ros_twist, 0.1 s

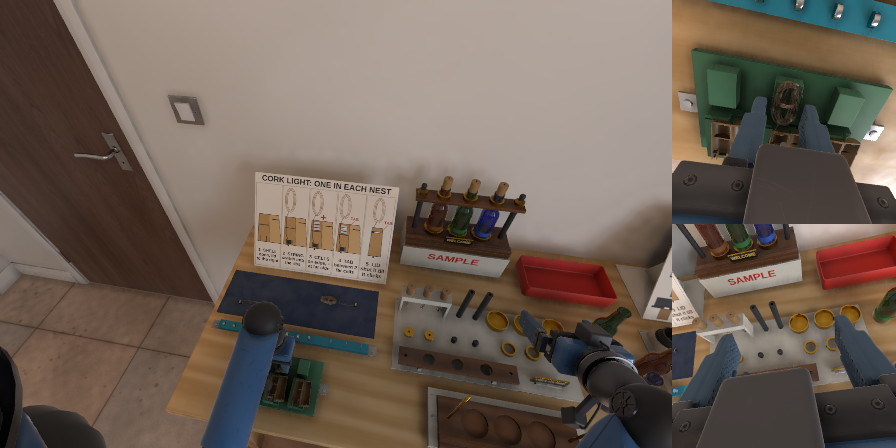R 453 -328 303, 82 0 -57, 0 -100 0, 94. L 380 209 41, 0 0 -100, 1 -100 0, 34. Base. Camera 109 14 866, 67 12 -73, 18 -98 0

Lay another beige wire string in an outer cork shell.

right_twist: {linear: {x: 0.000, y: 0.000, z: 0.000}, angular: {x: 0.00, y: 0.00, z: 0.00}}
right_gripper: {position: 0.094}
left_twist: {linear: {x: 0.072, y: 0.054, z: 0.077}, angular: {x: 0.00, y: 0.00, z: -0.79}}
left_gripper: {position: 0.034}
cmd_vel: {linear: {x: 0.000, y: 0.000}, angular: {z: 0.00}}
